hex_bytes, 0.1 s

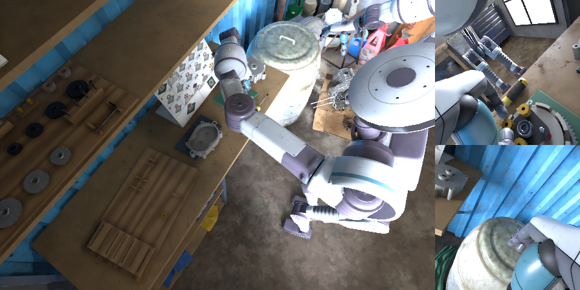R 560 1033 1072, 1 100 0, -68 0 73, 119, tips 21 -14 152, 30 130 154, 6 130 155. L 71 1089 867, 1 100 0, -62 1 79, 9, tips 24 -38 133, 26 -78 136, 9 -56 80. Base. Camera 1185, -5 90 43, 100 5 0

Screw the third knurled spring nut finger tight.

8008008008008008000008008008008008008008008008008008007E67FE7FE6C7EEA80080080080080080080080D82D800800800
